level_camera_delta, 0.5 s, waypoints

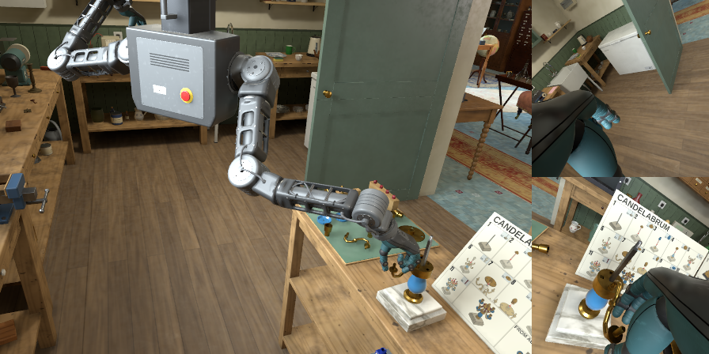R 385 668 821, 3 100 3, 100 -3 6, 34, tips 15 22 124, 24 71 125, 6 70 125, -11 41 61. L -542 290 1817, 0 100 0, -45 0 -90, 96, tips 15 12 123, 21 -106 124, 4 -106 125, -13 -107 122. Base. Camera 861, 3 46 89, 100 -6 0

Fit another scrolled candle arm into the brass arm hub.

R500485500500500500499t500501500i500500500m500500500r501499504 L500500500 B500500500
